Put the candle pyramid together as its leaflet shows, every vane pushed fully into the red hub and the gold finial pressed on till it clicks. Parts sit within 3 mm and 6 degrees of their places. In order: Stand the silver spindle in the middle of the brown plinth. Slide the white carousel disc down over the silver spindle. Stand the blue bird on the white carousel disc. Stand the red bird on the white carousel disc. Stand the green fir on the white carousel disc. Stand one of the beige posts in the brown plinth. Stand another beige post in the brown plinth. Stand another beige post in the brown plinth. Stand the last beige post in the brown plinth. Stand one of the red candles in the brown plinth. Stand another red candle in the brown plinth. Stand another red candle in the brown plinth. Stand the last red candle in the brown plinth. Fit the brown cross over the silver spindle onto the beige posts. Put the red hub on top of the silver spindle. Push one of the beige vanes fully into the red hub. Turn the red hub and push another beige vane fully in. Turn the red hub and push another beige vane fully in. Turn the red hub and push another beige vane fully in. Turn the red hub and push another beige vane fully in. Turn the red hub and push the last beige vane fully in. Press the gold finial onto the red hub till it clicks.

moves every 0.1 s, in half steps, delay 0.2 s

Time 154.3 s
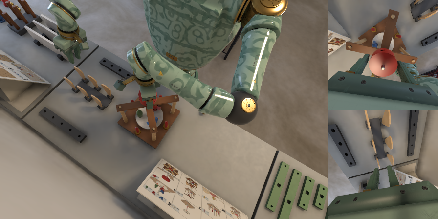C566 R415657371478597490453481414024e399596444 L492651327501600500478500597078e557610300

R595540446507504479512 L500478502500464500500
R580538456507504481500 L500484502500448500500
R560540469504504485500 L502490500500440500500
R537546482502502488500 L500494500500438502500e505478497
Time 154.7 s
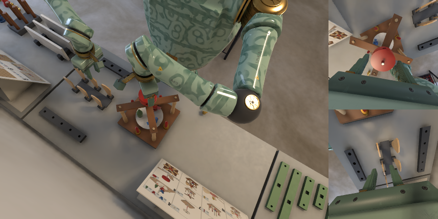C566 R435666359493600497448494415036e400600424 L491646327501600500460500592078e556604299

R522548489501500492500 L500494502500438502500
R509532495 L502494502500436500500
R502514500 L502494500500436500500e500476498
L500494500500436500500
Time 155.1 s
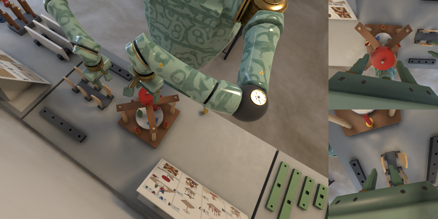C566 R442675355500600499447500415036e403606416 L491645327500600500427500568078e557598298

L500494502500438500500
L500494502500446500500
R500500500 L502496502500456500506
L500498500500472502500e502494500
